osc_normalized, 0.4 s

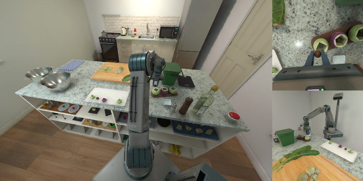R 328 -498 112, 0 1 -100, -80 -60 0, 24. Base. Head -45 42. Camera -17 91 638, 53 -52 -67, -70 -71 0

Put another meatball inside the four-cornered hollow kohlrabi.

[-0.048, -0.060, -0.045, 0.005, -0.002, 0.016, 0.58, 0.000, 0.000, 0.000, 0.000, 0.000]
